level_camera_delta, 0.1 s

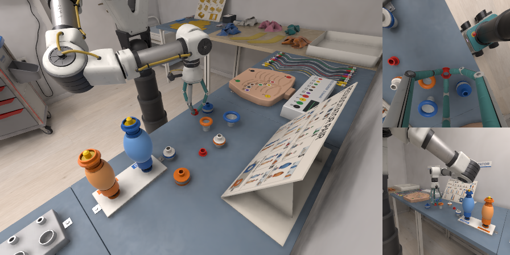R -14 469 637, 0 100 0, 26 0 97, 18, tips 0 -16 199, 13 8 199, -14 8 199. Base. Camera 540, -4 67 74, 100 6 0

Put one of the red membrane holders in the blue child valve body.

R472451461500500500485t500509497i486493495m512493495 B500500500
